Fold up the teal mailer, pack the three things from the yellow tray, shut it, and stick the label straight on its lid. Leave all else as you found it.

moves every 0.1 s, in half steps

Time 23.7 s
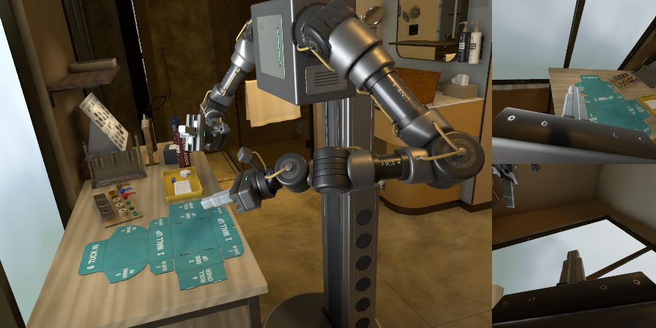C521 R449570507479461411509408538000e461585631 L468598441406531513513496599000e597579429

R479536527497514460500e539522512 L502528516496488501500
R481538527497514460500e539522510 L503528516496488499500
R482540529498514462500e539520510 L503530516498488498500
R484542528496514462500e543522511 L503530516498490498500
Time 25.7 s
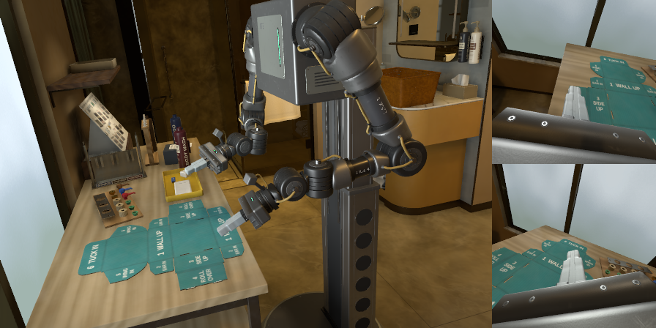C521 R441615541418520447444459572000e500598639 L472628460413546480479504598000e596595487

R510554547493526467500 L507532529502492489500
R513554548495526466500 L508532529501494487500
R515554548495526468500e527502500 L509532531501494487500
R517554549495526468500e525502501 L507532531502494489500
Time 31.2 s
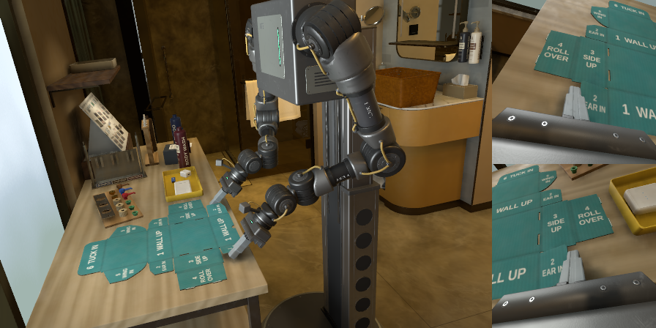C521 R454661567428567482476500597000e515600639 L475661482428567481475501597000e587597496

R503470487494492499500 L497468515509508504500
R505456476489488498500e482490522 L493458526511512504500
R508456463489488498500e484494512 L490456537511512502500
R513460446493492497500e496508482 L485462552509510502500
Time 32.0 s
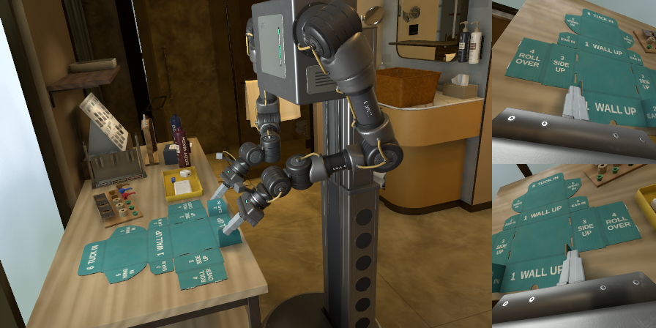C521 R458650550430566473470507595000e516603631 L471650499425566491482492598000e587596502

R511554457 L489552543e475512497
R502546471500500500500 L488544527e476514485
R504536481 L494536518e480512484
R506522489 L500524510e488508492
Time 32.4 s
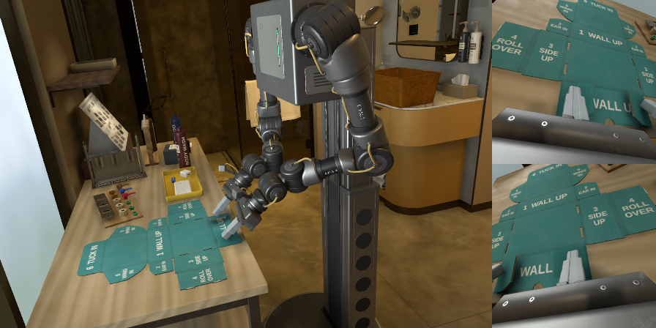C521 R459659544430567474470506595000e517605623 L469659505426566491482493598000e582598501

R503504497 L501506504e497502497
R500484508 L503482493
R492464520503502497500 L502462479499498496500
R479448542511508493500 L500448453493492489500
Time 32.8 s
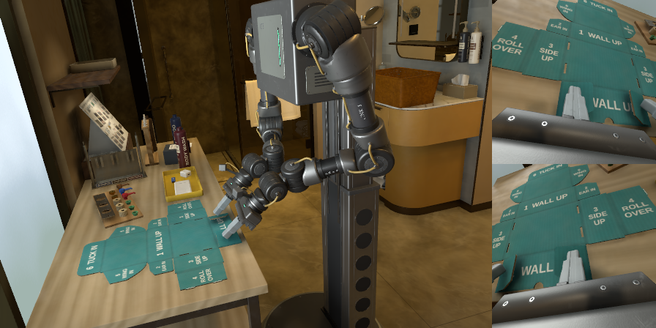C521 R459656545430567474470506595000e518605624 L470656505426567491482494598000e583598500

R462448560518514488500e508502492 L494448428490486482500e477506509
R436464561519514484500e495504479 L473464414490486475500e439522493
R413484550516512482500 L446484414494490475500e405532486
R391498534512508481500 L421498419499494478500e384532483
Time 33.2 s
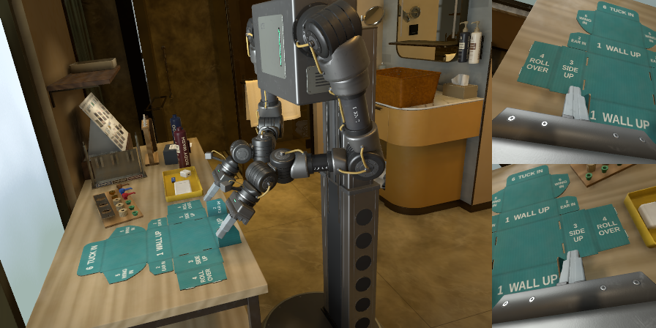C521 R449649555436576487478498597000e516605622 L465649490437575481474502597000e573601500

R382506522508504482500 L408506426502496479500
R379510517505500485500 L401510432502498483500
R386516511503500487500e462498484 L402516438503500487500
R389522506502500491500 L403522444502500491500
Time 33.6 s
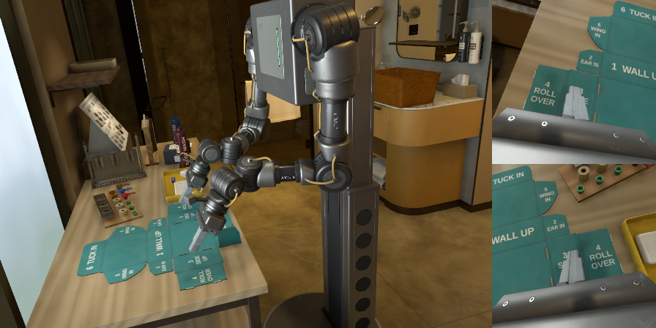C521 R425651559444582492479495598000e502604621 L447651476447582482473504596000e550606494

R395526497501500494500 L407526449
R417526494 L422524462e426496471
R441520493 L446518477e454498467
R470510496 L471508490e478500474
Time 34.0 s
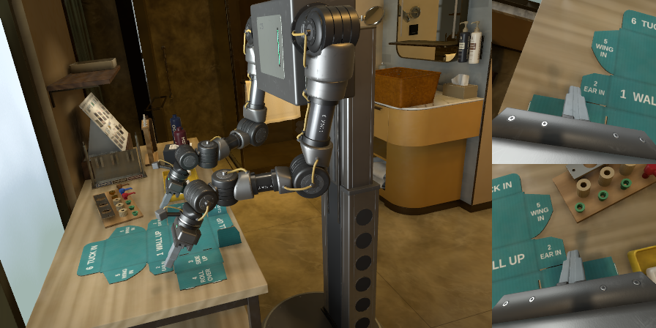C521 R408656558447584493479495598000e498605611 L431656468449584482473504596000e535605489

R487502499 L489502496
hold
hold
hold
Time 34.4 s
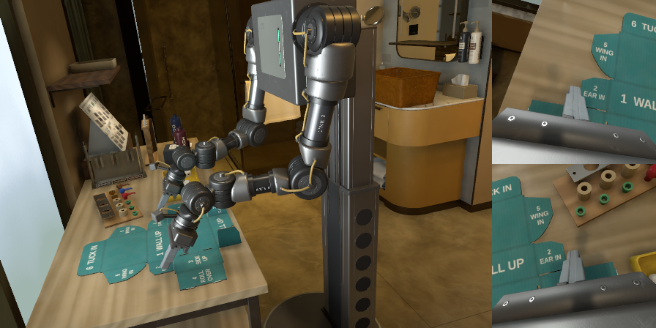C521 R407656558446584492479495598000e497605610 L430656468448584482473504596000e533605487

R495514495 L497514497
R492526493500498500500 L497526495500498498500
R494532493 L497534497
R499528494 L498530500
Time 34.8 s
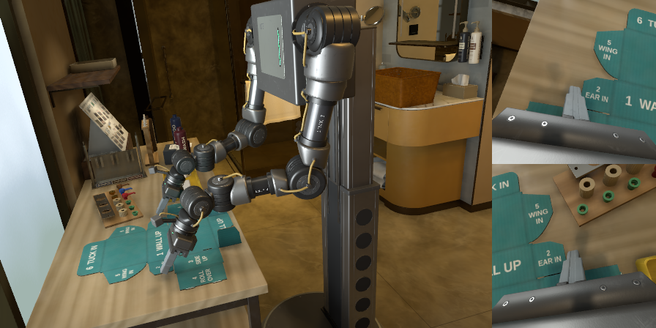C521 R406660557446584492478495597000e496605608 L429660467449584481472504596000e532605487

R502518489 L498520509
R504506483 L495504515
L496504517
L494504511
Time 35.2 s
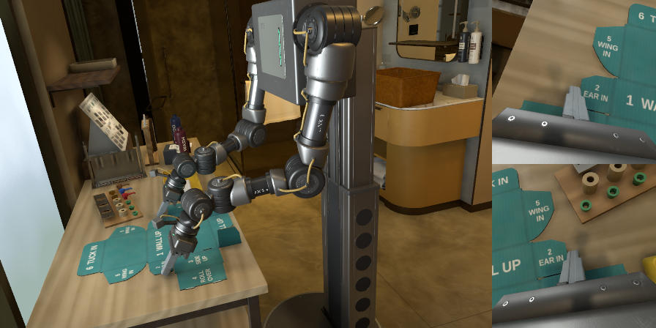C521 R406662556446584492478495597000e496605607 L429662469449584481472505596000e531605488

R500506492
hold
R501504494498498500500
hold
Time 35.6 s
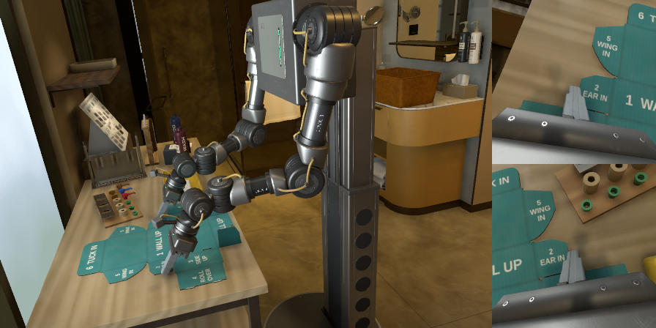C521 R406662555446584492478495597000e496605607 L429662469449584481472505596000e531605488

hold
R500504492 L497504503
L497502505
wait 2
R500488492498498498500 L495488505504502501500
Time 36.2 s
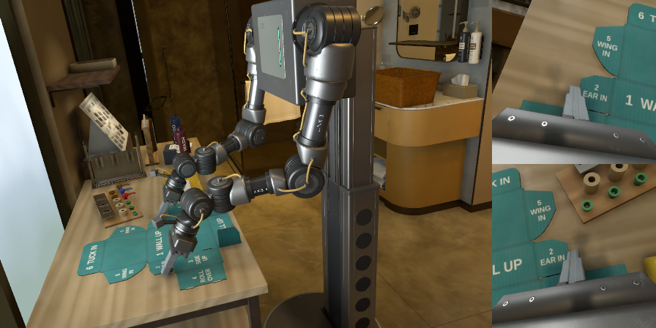C521 R406662555446583492478495597000e496605607 L429662469449584481472505596000e531605488

R500474490496498499500 L495472507
R501460485494496499500 L494460511507504503500
R506456480493496497500 L496456519
R509458475493496497500 L495460524506504501500
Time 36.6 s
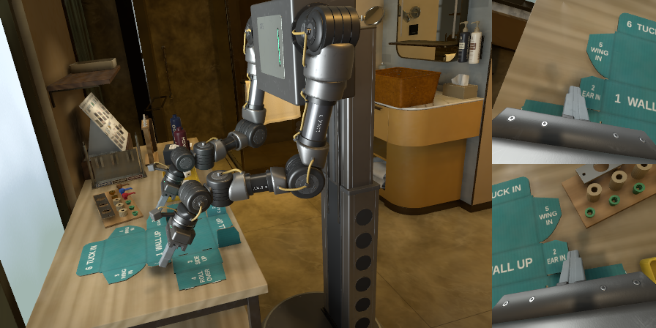C521 R406654553447584489476498597000e497605607 L428654471448584484473502596000e532605488

R507466478 L495466524504504501500
R502486498 L498484502504504501500
R494502520 L504502481
R492526530498498500500 L507526468
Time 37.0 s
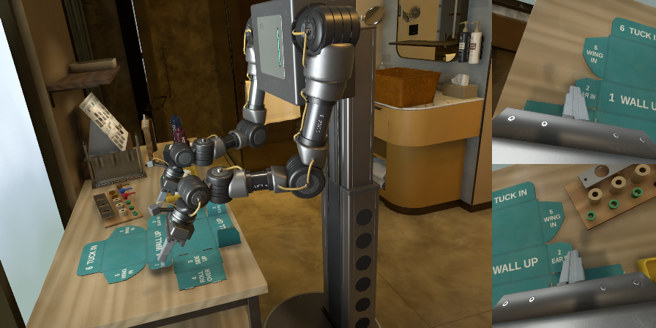C521 R406652554447584487476500597000e497605607 L428652470447584487475500597000e532605488

R493542526 L508544472
R499550515 L505548487
R499542504500500500500 L502542498
R502526491 L496524511
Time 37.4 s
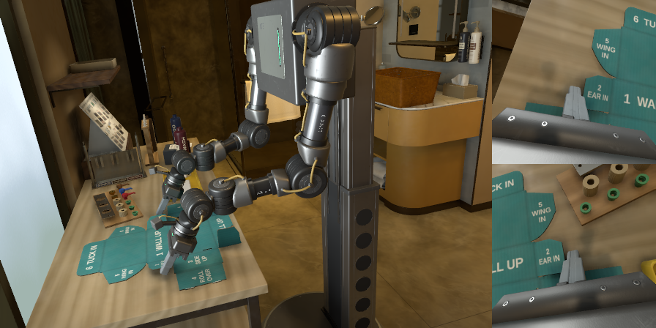C521 R406661557447584486475500597000e500606607 L429661468447584487475500597000e533605489

R502508483 L495510515e497500497
R503498485 L497500515e498500492
hold
hold
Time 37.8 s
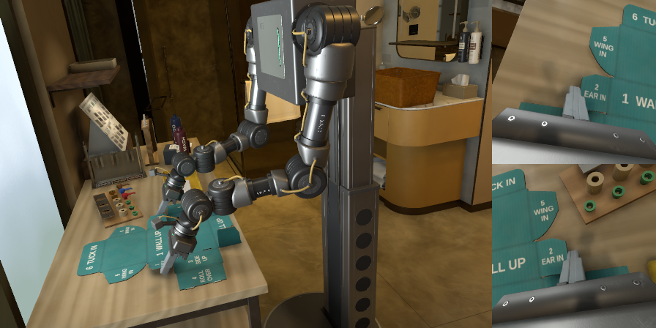C521 R406661555447584486475500597000e499606605 L428661470447584487475500597000e533605488

R502502498
hold
R503492495498498498500 L499492504502502500500
R504476491493496497500 L498476509506504501500
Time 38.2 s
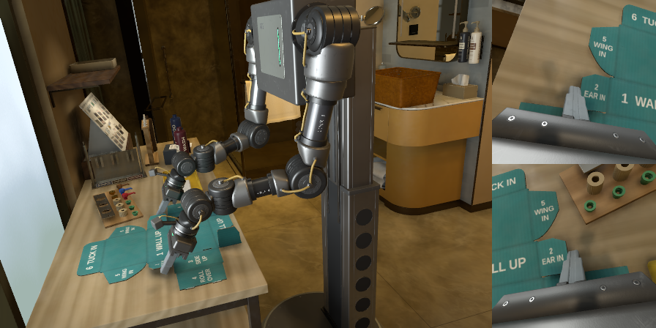C521 R406660554448584485474501597000e499606605 L428660470447584487475499597000e533605488

R504462481489492496500 L496462517511506504500
R508456470487490497500 L492456528513508503500e505500503
R512458454489492498500 L487458544511508504500e500500498
R516468441 L482466559
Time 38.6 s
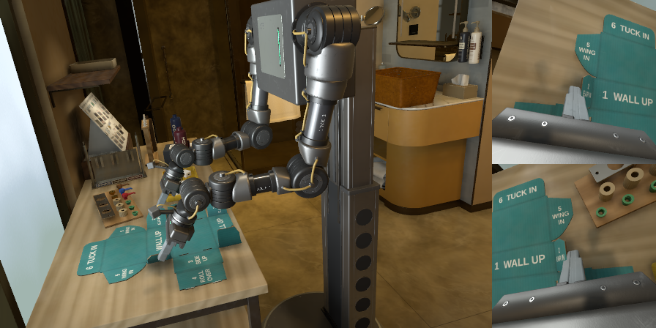C521 R408652548450583477470508595000e502606602 L427652476445583496480492598000e533605489

R519484428 L481484572
R516506427 L480504574e479498497
R517524437502502500500 L482524566498500498500e479498490
R512536450 L488538550e481498490
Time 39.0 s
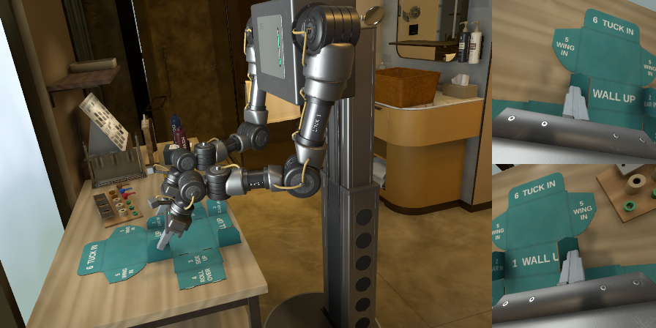C521 R411654535450583477470508595000e499606598 L423653490445584495480492598000e530604488

R509542465 L493542532e486498491
R507542476 L497542521e488498492
R505530487 L497530513e491498498
R503516493 L497516507500500500500e494498501
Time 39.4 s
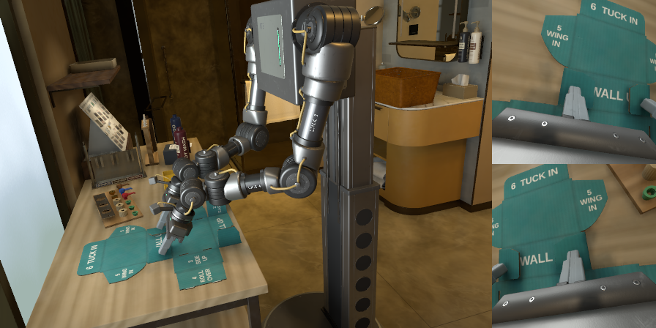C521 R412660531449583478471508595000e498605594 L422660493445584495480493598000e528604487

R500496502 L500494500
R500478508 L503476493
R492454528504502499540 L506452472498498498540
R487434552509506502500 L513434446493494497500
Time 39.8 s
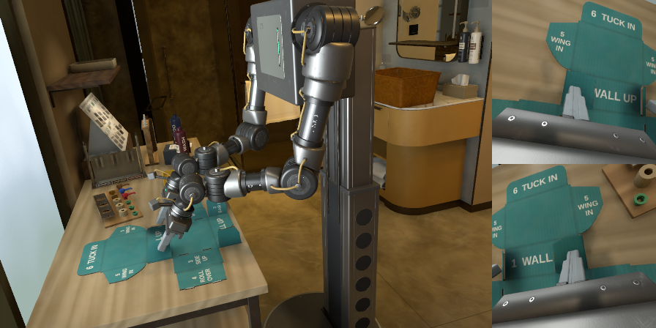C521 R411655534449584479471506596006e498605596 L423654490446584494479494598001e529604486

R486428575513508505500 L518428426487490497500
R490432586514510509500 L519432420484490493500
R515448579510510516500e457484610 L511450438489492486500
R554472551500504527500e478482613 L490474475499496478500
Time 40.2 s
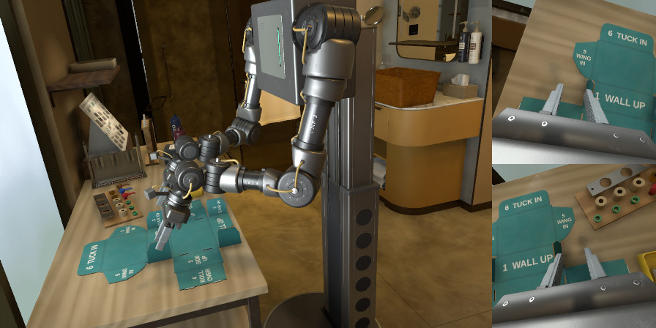C521 R412642549442580489477497597040e491604611 L426643477452586484473503596040e526604472

R591492531491500533500e515490595 L477490509508500472500
R604498524487496536500 L475496526511502469500
R601498521488498538500 L479496523512502469500
R587498511488498539500 L484500518512502471500
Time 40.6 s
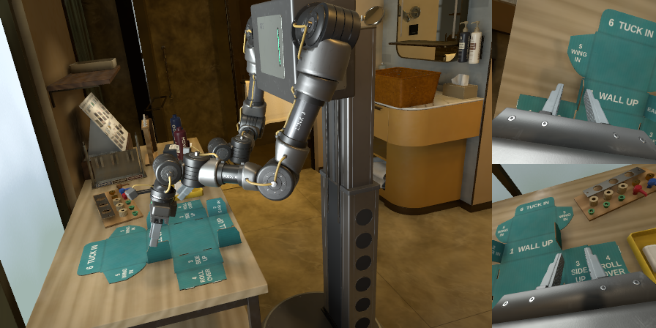C521 R431642553425564482476499597040e498603626 L421642481470595491475501597040e513600476

R577500503488498539500 L485502514514500470500
R564500500488498539500 L490504512512500471500
R559502497490500539500 L492502510512500471500
R552502495490500539500 L496502509510502471500
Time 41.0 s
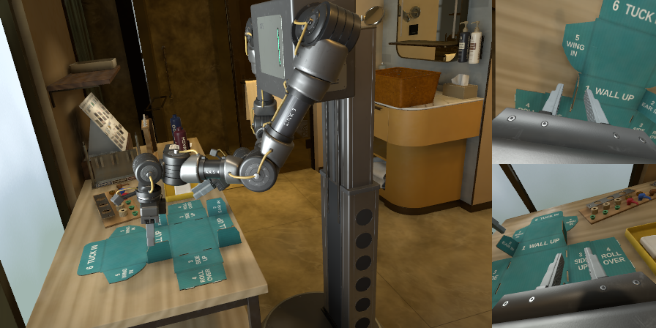C521 R443642553412541477475500597040e512604629 L419643483489599499475498597040e502594480

R551502491490500539500e561504478 L497502507512502471500
R547502490490500539500e565504471 L499504504510502471500
R545502490490500539500e569504460 L499504504510500473500
R545502490490500539500e565504453 L499504504510500473500
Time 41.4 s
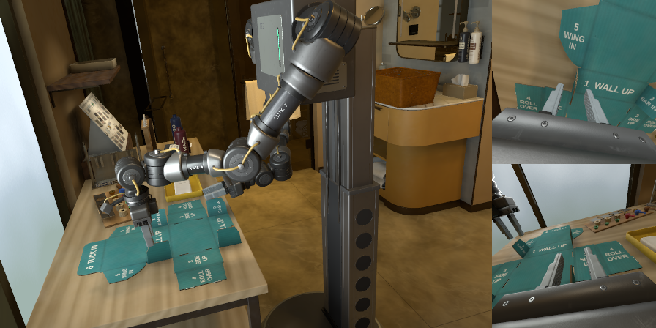C521 R452642552404515475475500597040e525604623 L419644484508599506475496597040e492587483

R543502490489500535500e560502448 L497502505511500475500
R537500492492500530500e554500447 L497500503507500478500
R527500494495500522500e542496458 L498500502505500485500
R516500497497500513500e527496474 L500500502504500491500
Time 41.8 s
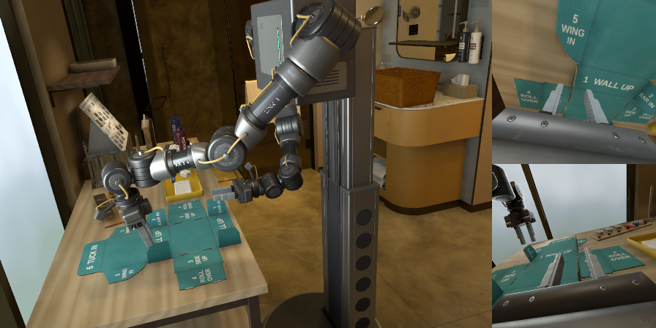C521 R459643550403496475475500597040e535604614 L419644485521597511475495597040e483579483

R506500499e514498489
hold
hold
R500500500
hold
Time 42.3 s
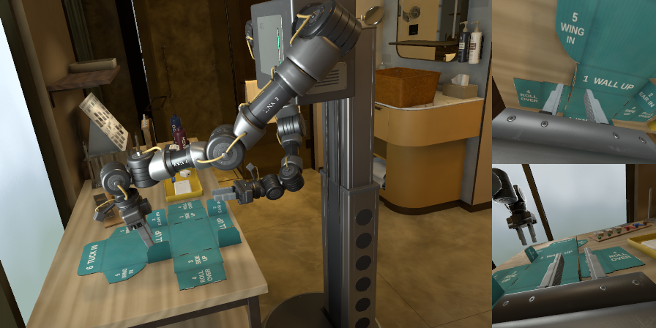C521 R459643550403495475475500597040e537604612 L419644485522597512475494597040e482578483

R500502500500500500490 L500502500500500500490
R500512500 L502514500
R500522500 L502526500
R502534500 L500538500498502500500
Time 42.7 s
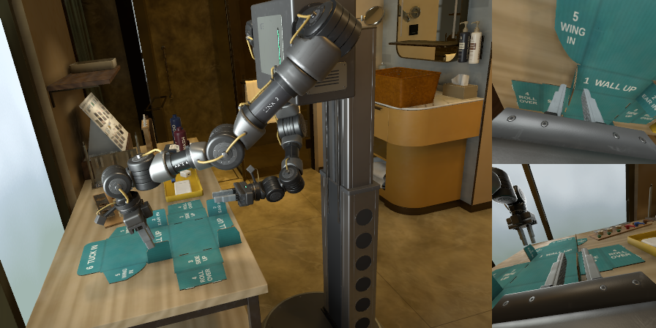C521 R459645550403495475475500597030e537604610 L419647485522597512475494597030e481578484

R502538500 L500544500
R500538502 L500542502
R500530500 L500534500
R502518500 L500518500
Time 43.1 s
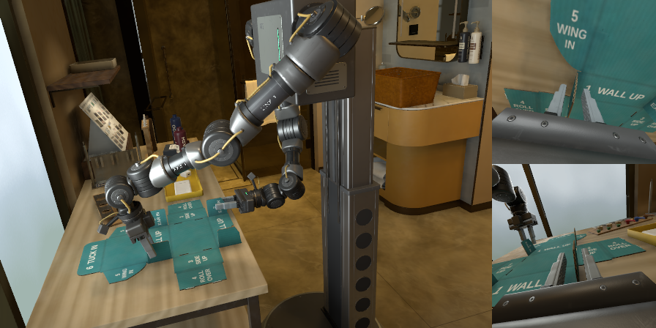C521 R459652550403495475475500597030e537605604 L419655485522597511476495597030e479575484

hold
L500500500
R500500500500498500470 L500500500500500500470
hold
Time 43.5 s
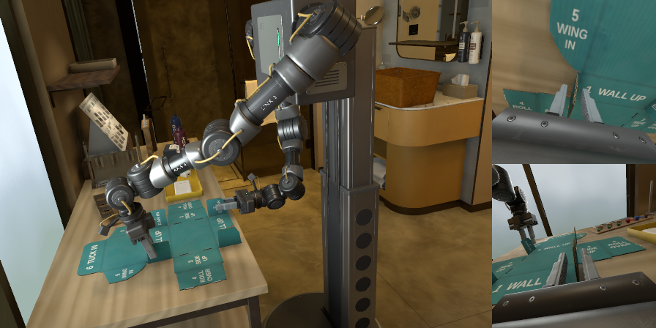C521 R459653550403495475475500597019e537605603 L419655485522597511475495597019e478575484

hold
R500498500
hold
hold
hold
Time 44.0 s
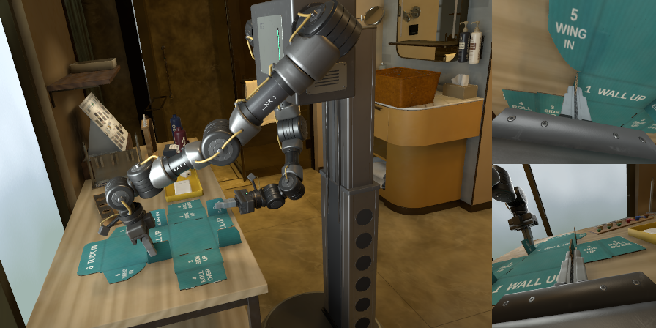C521 R459652550403495475475500597002e537605603 L419655485522597511475495597002e478574484

hold
hold
Le503504495
Le508510488
Le511512483
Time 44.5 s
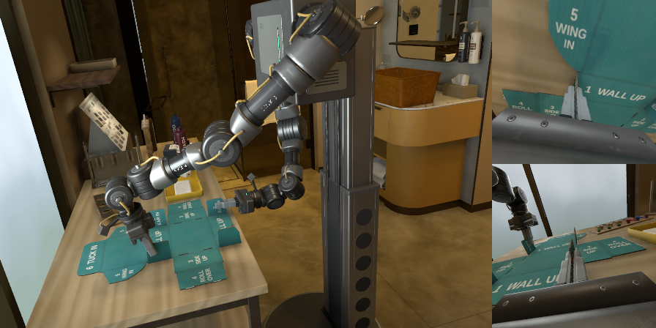C521 R459652550403495475475500597002e537605603 L419655485523597511475495597002e479575483

Le509512484
Le506508482
hold
R498498500503500493500 L500498498498500502500e507508486
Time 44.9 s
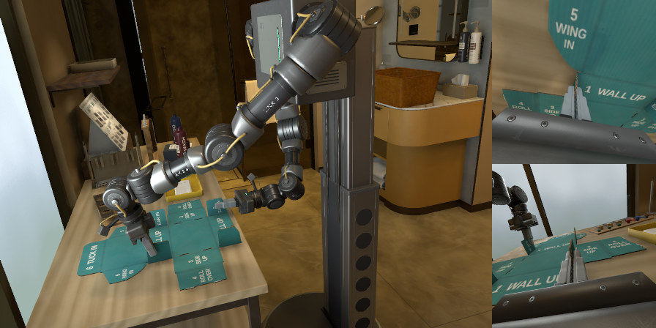C521 R459652550403495475475500597002e537604603 L419655485522597511475494597002e480577480

R494496499506502482500 L500496500499500506500e521522491
R490494500508500472500 L502494500499500513500e536538496
R487494499510500463500 L506494499500500516500
R485494499512500461500 L508492498500502520500
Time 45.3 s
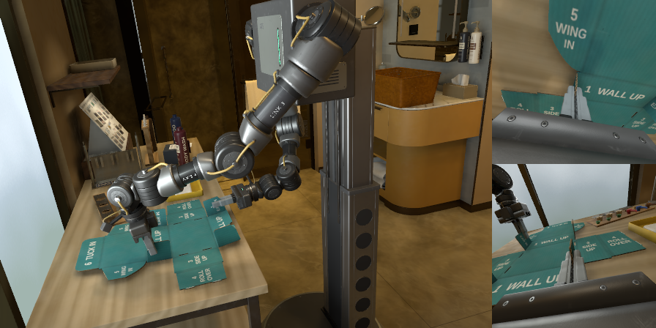C521 R457651550404515475475500597002e536604614 L420654485514598511476493597002e486582479

R485494497511500459500 L508492498501502522500
R485496495511500459500 L508490498501502524500
R482498494511502459500e481500516 L510490498500502527500
R482500494511502459500 L510490498501504531500
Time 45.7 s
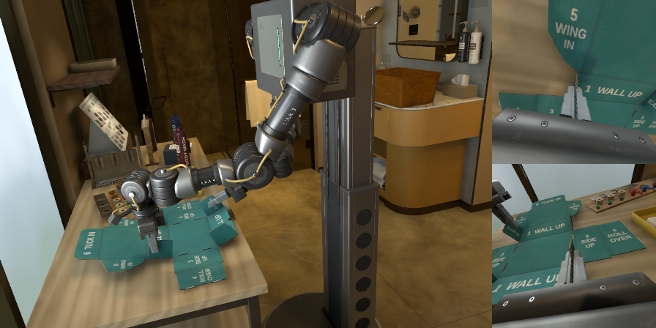C521 R454650548412541477475500597002e533604620 L421652485497599511478489597002e498591481

R482500494511502459500 L512490497501504531500
R484502493512500461500 L514490497503504532500
R482504492512500461500 L516492497501504533500
R482506492512502461500 L518492496502506534500e576534500
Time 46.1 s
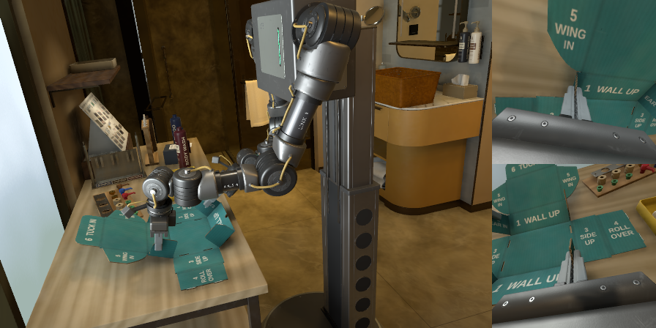C521 R451650547427565480474500597002e529605618 L424650485476596512483483597002e512599483

R483508489511502459500 L518492496500508537500e575530496
R483510489512502461500 L518492496500508537500
R483512489514502460500 L520494496500510537500
R484514491514502460500 L520494496498510539500
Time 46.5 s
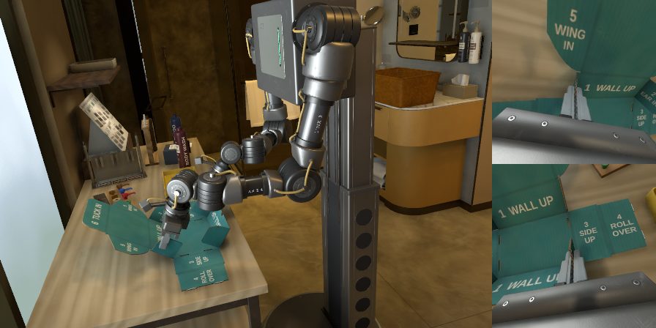C521 R448651546447584485473500596002e523607608 L427648484453587514492480598002e527604482

R484516491512504461500e427502428 L520496496497510540500
R485518489512504461500e397496441 L520498498497510540500
R486520485510502461500e364488477 L520498500495508540500
R485522489512502461500e369482500 L521500502492508539500
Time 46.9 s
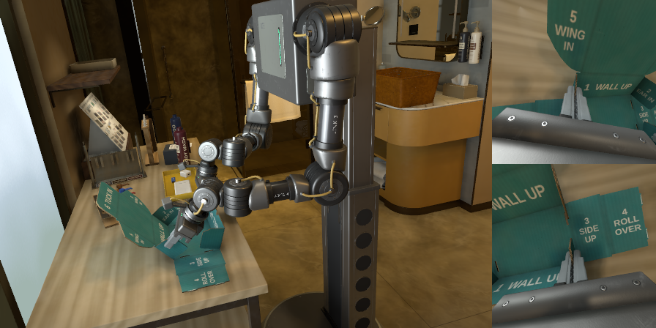C521 R445652543471595491474501596003e502606598 L432647483431571513501482598002e544607478

R485524497512502462500e415484496 L520502506490506539500
R489522498511502467500e472492474 L520504506490504537500
R493522497510502473500e494498464 L521502503491502533500
R498518498506502480500 L516502500493502524500
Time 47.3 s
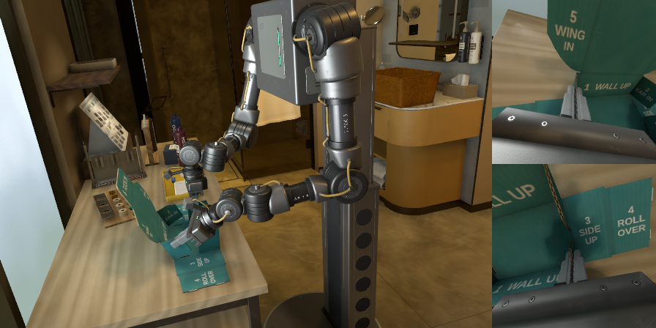C521 R443654543494600498474500597002e488603597 L435647484417554511505489599002e557607479

hold
R500512500
R502512500
hold
hold
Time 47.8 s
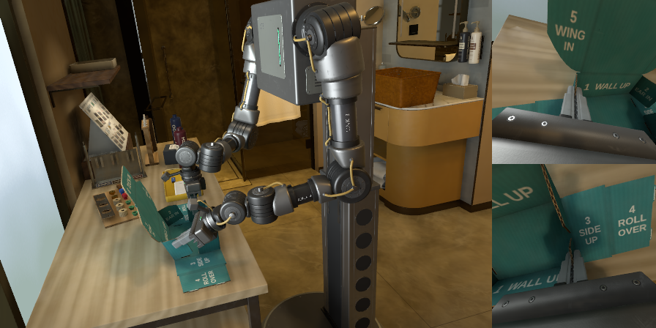C521 R443655542497600499474500597002e488603595 L436648484415552511506489599002e559607479

hold
L498502500
hold
hold
L498502500498502500500
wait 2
L507508503494502499507
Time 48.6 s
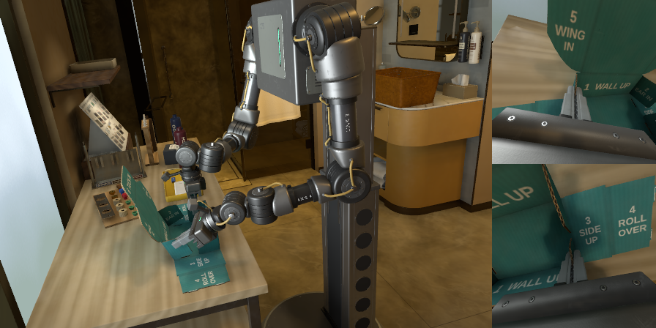C521 R443655542497600499474500597002e488603595 L436648484415552511506489599002e559607479

L515516505489504496500
L524522505486504493500
L526528507486504491500
L524530505486502491507
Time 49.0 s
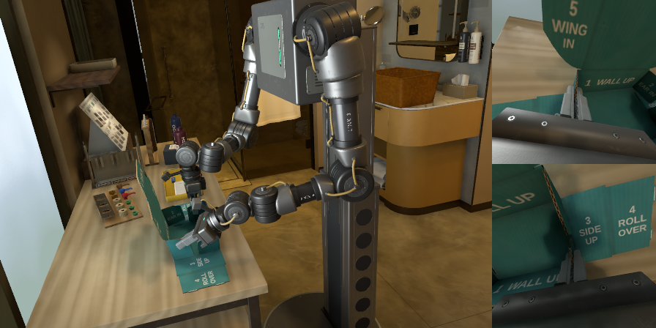C521 R443655542497600499474500597002e488603595 L439650485416553509508496600003e561606479

L519530504486502491500
L513522501
hold
L506514501496500499500
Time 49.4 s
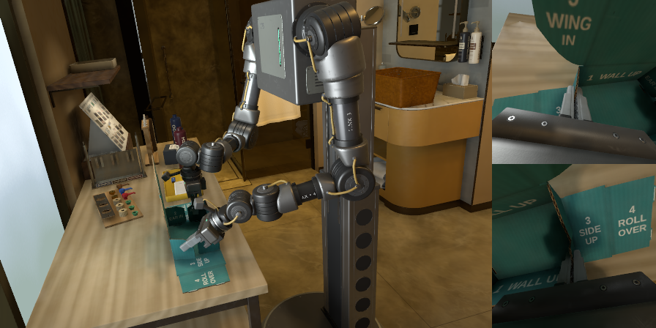C521 R443655542496600499474500597002e488603595 L441652485418557506508501600003e562606481

hold
L504514501496500499507
hold
hold
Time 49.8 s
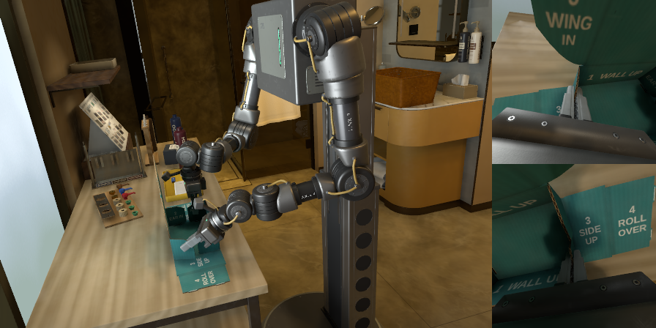C521 R443655542496600499474500597002e488603595 L441652485418558506508501600003e562606481

hold
R500510500502500500528
R500508500
R500500500499502504500
R498486500496502511500
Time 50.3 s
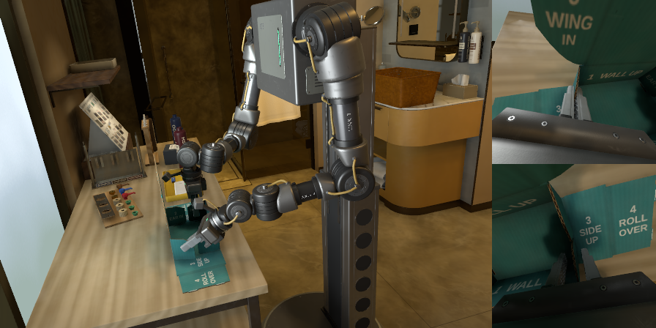C521 R443655542495600498475500597030e489603595 L441652485419558506508501600003e562606481

R495466503495502524500e493500553
R492454502493500534500e475494571
R492448502490500539500 L504510499497500503500
R492450502488500539470
